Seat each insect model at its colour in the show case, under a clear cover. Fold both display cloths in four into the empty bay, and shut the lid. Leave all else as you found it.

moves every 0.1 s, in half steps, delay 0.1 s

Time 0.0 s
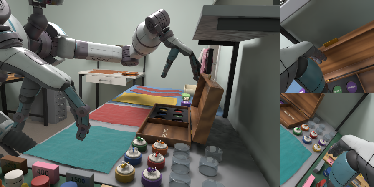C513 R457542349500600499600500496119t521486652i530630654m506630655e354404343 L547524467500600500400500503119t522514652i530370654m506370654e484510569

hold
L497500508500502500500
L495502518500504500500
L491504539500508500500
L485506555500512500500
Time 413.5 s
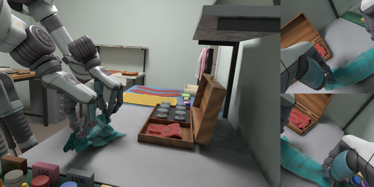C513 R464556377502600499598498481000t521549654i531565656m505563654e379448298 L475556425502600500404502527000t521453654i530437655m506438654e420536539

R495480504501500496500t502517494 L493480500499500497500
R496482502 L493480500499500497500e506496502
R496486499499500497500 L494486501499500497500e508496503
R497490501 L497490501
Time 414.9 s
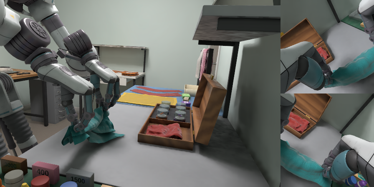C513 R463551377505600499598495481000t521549654i531565656m505563654e375446297 L472551425506600499404506528000t521453654i530437655m506438654e421536540

R497504498500498500500 L478488500499504497500
R497506498500498500500 L477488499499504497500
R497504498 L478486497499504497500
R497504498500498500500 L478486500
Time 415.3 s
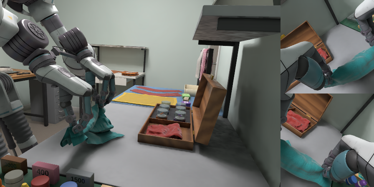C513 R462552377505600499598495483000t521549654i531565656m505563654e375446297 L468548425507600498405508530000t521453654i530437655m506438654e420536540

R497504498 L478488500501504498500
R497504498500498500500 L478488500499504497500
R497504498 L481488500
R498502499500498500500 L486490500498502499500e502496504
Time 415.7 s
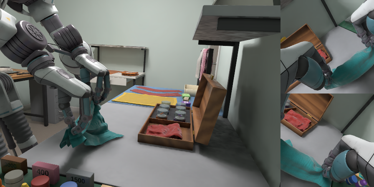C513 R461553377505600499599495484000t521549654i531565656m505563654e374446297 L464545424509600497406509532000t521453654i530437655m506438654e419536541

R498502499 L488494499
L494498501500502500500
L497500501
hold
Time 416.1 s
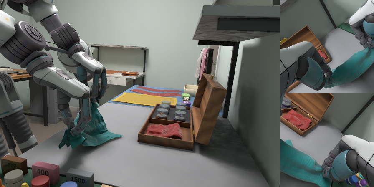C513 R461553376505600499599495485000t521549654i531565656m505563654e373446297 L461544424510599497406510533000t521453654i530437655m506438654e419536541

hold
hold
R498502499 L498504499
R496504499 L494508498
R493508500 L488514499
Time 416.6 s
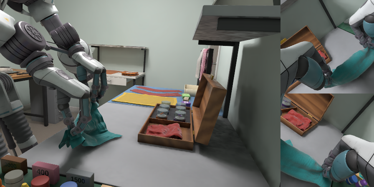C513 R461553376505600499599495485000t521549654i531565656m505563654e373446297 L461544424510599497406510533000t521453654i530437655m506438654e419536541

R491512499 L487516501
R488514497 L484520502
R488514497 L486520500
R487514498 L483520501
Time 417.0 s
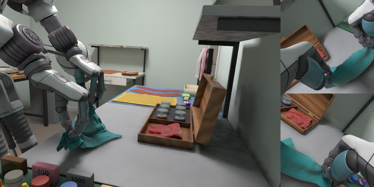C513 R459555376505600499599495485000t521549654i531565656m505563654e373446297 L459547424510599497406510533000t521453654i530437655m506438654e417537542

R489514498 L486520500
R492516494 L491522499
R498516492 L499522494501500503500
R502518489501500503500 L506522492502500504500
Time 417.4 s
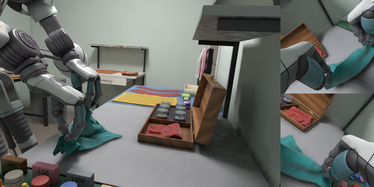C513 R457558375505600499599495485000t521549654i531565656m505563654e372447297 L456551424510599497406510533000t521453654i530437655m506438654e414539543

R505518489 L510520488501500506500e508498491
R508516488501500503500 L515518488501500506500
R512512489501500503500 L519514489
R514510490 L519512489502500504500
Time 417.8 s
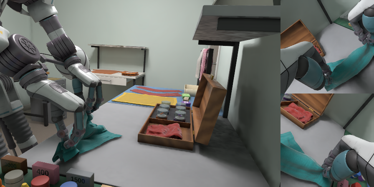C513 R457562373504600499599496485000t521549654i531565656m505563654e373448297 L458555422506600498406507533000t521453654i530437655m506438654e415539541

R511510491501500503500 L522510488502500504500
R512508489 L522508488501500506500
R515508488501500503500 L522510488501500506500
R514508490 L522508488
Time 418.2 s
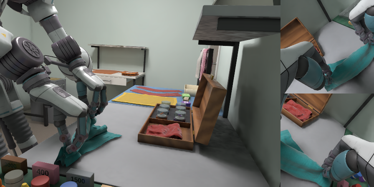C513 R460564371502600499599498485000t521549654i531565656m505563654e374448297 L462558420503600499406503533000t521453654i530437655m506438654e417538538

R511508491 L521508490501500503500
R507506493 L516506491501500503500
R505504496501500503500 L511504495501500503500
L504502498
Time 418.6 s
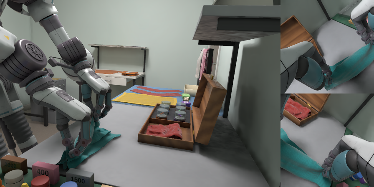C513 R462565369501600500599499485000t521549654i531565656m505563654e375448297 L466559418500600500406500533000t521453654i530437655m506438654e418538536

R501500498500500500500
hold
hold
hold
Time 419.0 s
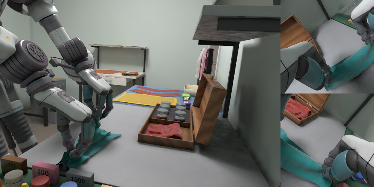C513 R463566369500600500599500485000t521549654i531565656m505563654e375448297 L466560418500600500406500533000t521453654i530437655m506438654e419538535

R503500499 L504502498
R504502498 L507504497
R504504498499502502500 L513508494501498503500
R505506496 L518510495
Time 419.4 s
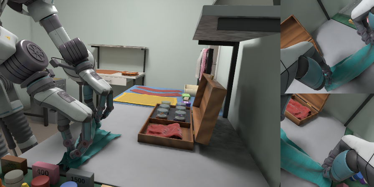C513 R463566369500600500599500485000t521549654i531565656m505563654e376448297 L467560418500600500406500533000t521453654i530437655m506438654e419538535

R505506496 L522512493501496503500
R506506494502502501500 L522512493502496501500e512494489
R505506496 L522512493501496503500
R508506496 L522512493501498503500
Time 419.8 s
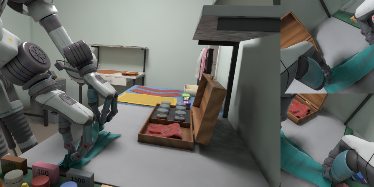C513 R464567368499600500599501483000t521549654i531565656m505563654e377449297 L471563416498600501405498531000t521453654i530437655m506438654e420537533

R504508498501500503500 L521516494
R504508498 L516516494500498500500
R504508498 L517518497
R504508498e512498503 L515518496
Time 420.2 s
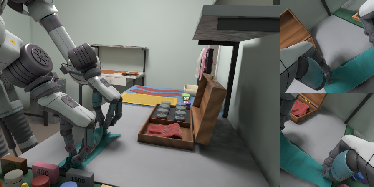C513 R465569367498600500599502483000t521549654i531565656m505563654e378449298 L475566415496600501405496529000t521453654i530437655m506438654e421537531

R504508498499500502500 L517520497
R504506498 L515518496500498500500
R502508497 L511516498
R501504498502500501500 L507508497
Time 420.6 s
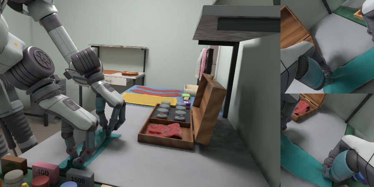C513 R465570367497600500599503483000t521549654i531565656m505563654e380449298 L478570414496600501404496528000t521453654i530437655m506438654e421536530

L504502498
R500500500
hold
hold
Rt502514495i499489496m501499499 L497500501t502485495i499510496m500501499
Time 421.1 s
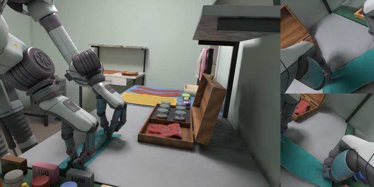C513 R466571367496600500599504483000t521549654i531565656m505563654e380449298 L479570414496600501404496528000t521453654i530437655m506438654e421536529

R497500501t501502498i499500499m500507501 L494500501t501496498i500499499m500492500
R494500501t500489499i499514500m500515500 L494500501t501509499i500485501m500486500
R492500502t501484500i499517500m500515500 L494500501t501514500i500483500m500485500
R493500500t500485501i500516500m500512501 L494500501t500514501i500483500m500487501
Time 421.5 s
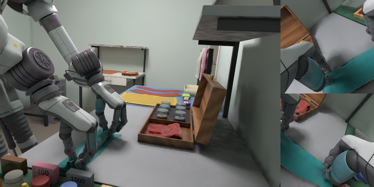C513 R465571367496600500599504483008t521544653i530573655m506573654e380449298 L478570414496600501404496528008t521456652i530428655m506428653e421537530

R494500501i500506499 L493500503i500493499
R494500501t500498500 Lt500502500
R494500501m500501500 L494500501
R494500501 L494500501
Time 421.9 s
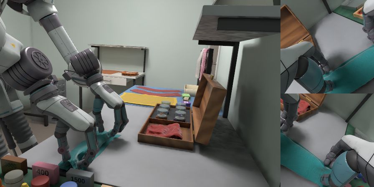C513 R464571367496600500599504483028t521534653i530582654m506582655e379449298 L477570415496600501404496528028t521466653i530417654m506418654e420537530

R494500501 L493500503
R494498501 L493500503
R494500501
hold
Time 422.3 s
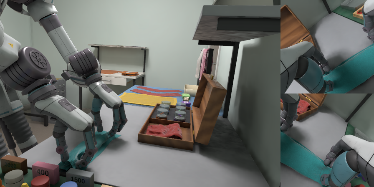C513 R463570367496600500599504483028t521534653i530582654m506582655e378449298 L476570415496600501404496528028t521466653i530417654m506418654e420537531

R497500501
hold
R500500500
hold
L497500501
R497502501 L496502502
R497502501501500503500 L493504503501500503500
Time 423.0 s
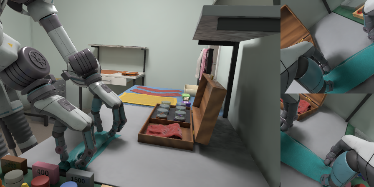C513 R462570367496600500599504483028t521534653i530582654m506582655e378449298 L475570415496600501404496528028t521466653i530417654m506418654e419537531

R494504501 L492506502
R494504501499500504500 L490508501502500504500
R492508502501500506500 L489510502502500504500
R494508501501500506500 L491512503501500506500
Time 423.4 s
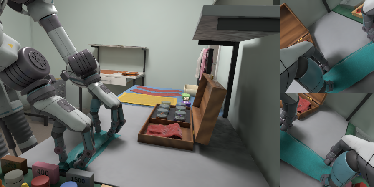C513 R461571367495600500598505483028t521534653i530582654m506582655e378449298 L474571415495600502404494528028t521466653i530417654m506418654e419538531

R494508501 L492512502501500506500
R496508502501500503500 L494510501e503500502
R497508501 L496508499
R497508501
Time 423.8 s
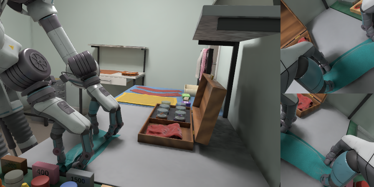C513 R460572368492600501598508483028t521534653i530582654m506582655e379449298 L472573416492600503404491528028t521466653i530418654m506418654e418538531

Rm500501500
hold
hold
R494506501i501500501 L497506505
R491506506 L493506507i500500501
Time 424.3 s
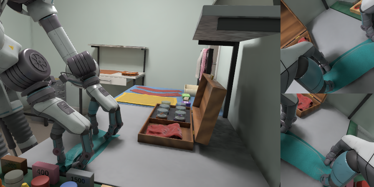C513 R460573368492600501598508483028t521534653i529582654m506582654e379449298 L472573416492600502404492528028t521466653i530418654m506418654e418538531

R485508512m500501501 L487506513m501499501
R481508518 L483506518
R478508522 L480508523
R476508522i500501500 L477508523i501501500
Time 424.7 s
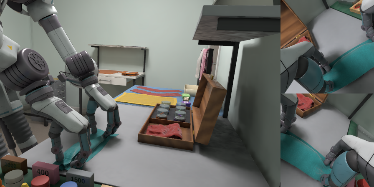C513 R458572370493600501598508483028t521534653i530582655m506583655e378450298 L470573418492600502404492528029t521466653i530418655m506417655e417539533

R476508522 L477508523
R477508521 L477508523m499500500
R477508521 L477508523
R477506523 L477508523i499500500
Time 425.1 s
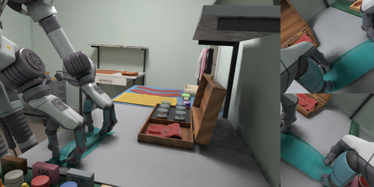C513 R454572374493600501598507483028t521534653i530582655m506583655e379451298 L465573422492600502404492528028t521466653i531418655m506417655e414540538

R476508522e514504504 L479508524
R476508522 L479508524
R476506522 L477508523e492498523
R477506523 L477508523i500500499
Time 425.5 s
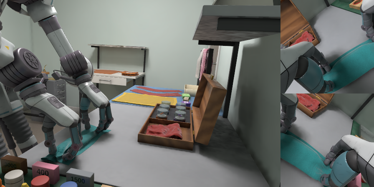C513 R449572378493600501598507483028t521534653i530582655m506583655e380451298 L461573426493600502404492528028t521466653i530418655m506418655e411541542

R477506523m501500500 L477508523
R477506523 L477506523i500499500
R477506521 L477506523
R477506521 L478506522
